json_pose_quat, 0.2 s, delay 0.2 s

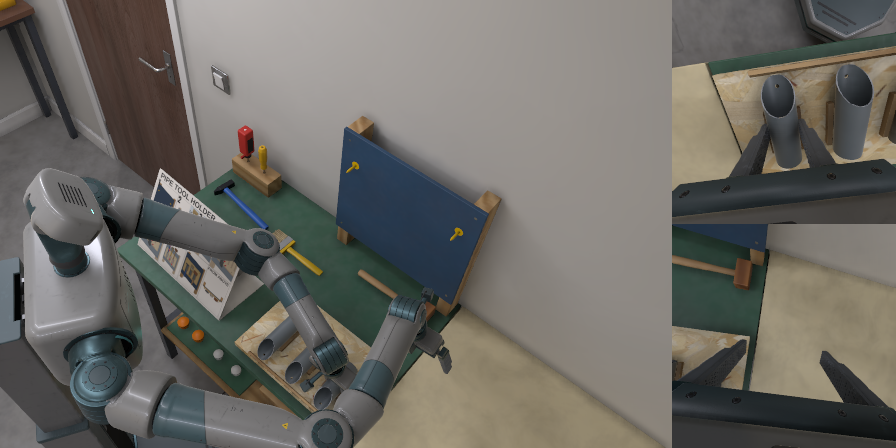R 795 -254 1080, 34 -1 -94, 49 -85 19, 128. L 592 -184 889, 17 12 -98, -50 86 2, 49. Base. Camera 287 -787 2423, 25 58 -78, 94 -33 6
{"right": {"position": [0.795, -0.254, 1.080], "rotation": [0.052, 0.948, 0.266, 0.166], "gripper": 0.128}, "left": {"position": [0.592, -0.184, 0.889], "rotation": [0.097, -0.258, 0.960, 0.038], "gripper": 0.049}, "base": [0.000, 0.000, 0.000]}

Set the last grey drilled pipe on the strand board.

{"left": {"position": [0.592, -0.184, 0.887], "rotation": [0.097, -0.259, 0.960, 0.039], "gripper": 0.070}}
